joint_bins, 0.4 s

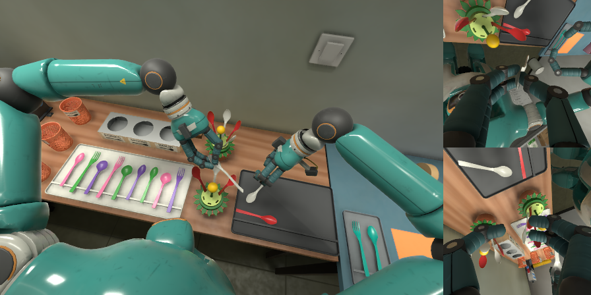R joints 92 80 -60 115 121 -81 -106, 388 -167 1078, -8 38 -92, -95 24 18, 31, tips 0 -24 129, 12 23 131, -12 23 131. L joints 111 58 -73 108 -43 64 -4, 346 -26 1138, -27 -57 -78, 35 -81 47, 0, tips 0 6 144, 12 -3 146, -12 -4 145. Torso joints 471. Base. Camera 105 -93 1588, 54 10 -84, 25 -97 5

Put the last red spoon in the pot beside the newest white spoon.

110 129 115 166 84 135 132 62 128 128 128 128 128 128 128 128 128 165 155 109 196 98 114 206 0 128 126 126 128 130 127 128 130 127 128 128 128 128
